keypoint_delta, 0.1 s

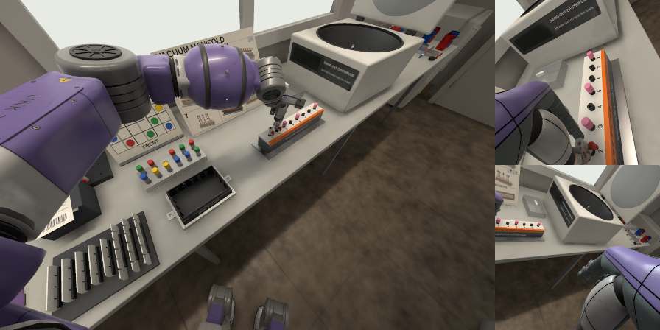R 397 130 104, 0 100 0, 21 0 98, 96, tips 15 -12 123, 21 106 124, 4 106 125, -13 107 122. L 108 384 456, 0 100 0, -45 0 -90, 3, tips 15 -33 124, 16 -59 126, 7 -44 74, -10 -40 66. Base. Head 12 54. Camera 1244, 0 81 58, 100 0 0

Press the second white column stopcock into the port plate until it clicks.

Rt500500500i500500500r500500500 L500500500502500504498500496t500498499i500503499m500500499r500500499 B500500500 E501500
